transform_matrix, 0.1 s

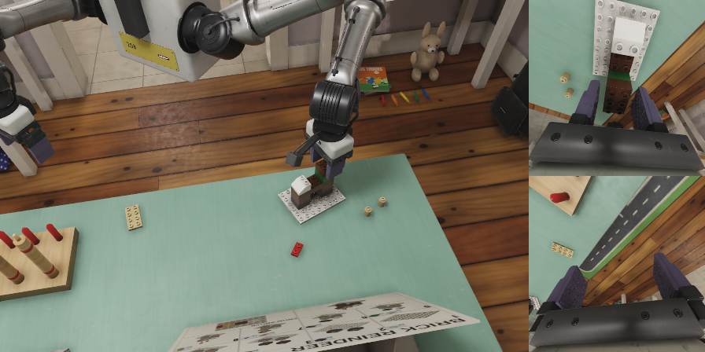R 542 94 195, 0 0 -100, 0 -100 0, 94. L 219 628 107, -1 0 -100, -47 -88 1, 46. Base. Camera 775 846 805, -51 -36 -78, -52 85 -5
right matrix: 1.000 0.000 0.000 0.542 0.000 -1.000 0.000 0.094 0.000 0.000 -1.000 0.195; gripper: 0.094
left matrix: 0.883 -0.469 -0.008 0.219 -0.469 -0.883 -0.004 0.628 -0.005 0.008 -1.000 0.107; gripper: 0.046
base: 0.000 0.000 0.000

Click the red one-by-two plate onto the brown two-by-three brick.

left matrix: 0.848 -0.529 -0.008 0.231 -0.529 -0.848 -0.004 0.629 -0.005 0.008 -1.000 0.136
